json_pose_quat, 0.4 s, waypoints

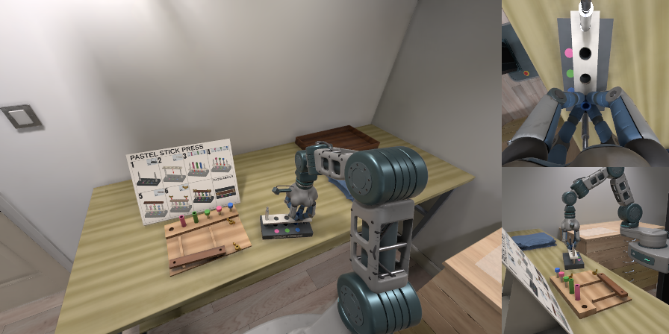R 466 -202 84, 0 -1 -100, 52 -86 1, 12, tips 0 -15 158, 16 0 157, 0 16 158, -15 0 157. Base. Camera 22 136 725, 75 -24 -61, -31 -95 0
{"arm": {"position": [0.466, -0.202, 0.084], "rotation": [0.005, 0.963, 0.269, 0.000], "gripper": 0.012, "thumb": [0.000, -0.015, 0.158], "index": [0.016, 0.000, 0.157], "middle": [0.000, 0.016, 0.158], "ring": [-0.015, 0.000, 0.157]}, "base": [0.000, 0.000, 0.000]}

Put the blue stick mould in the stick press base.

{"arm": {"position": [0.466, -0.202, 0.083], "rotation": [0.005, 0.963, 0.269, 0.001], "gripper": 0.022, "thumb": [0.000, -0.023, 0.158], "index": [0.024, 0.000, 0.157], "middle": [0.000, 0.024, 0.158], "ring": [-0.023, 0.000, 0.157]}}
